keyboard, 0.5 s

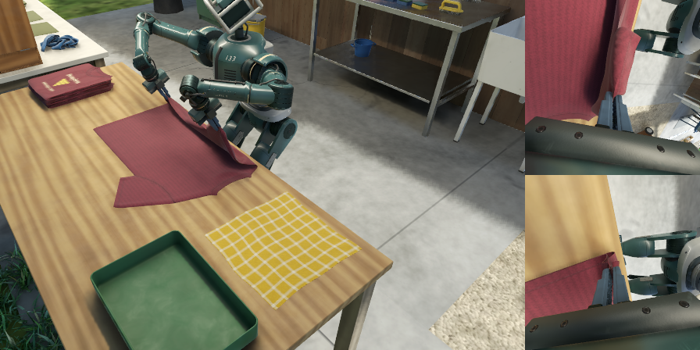R -447 870 1684, 32 91 28, 70 -42 57, 5. L -169 779 1269, 33 90 27, 70 -43 57, 3. Base. Camera 926, 0 62 78, 100 0 0

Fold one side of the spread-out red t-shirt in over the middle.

R> a9 f6 s7 i4 l4 z2 L> a29 f27 s25 i4 l4 x3
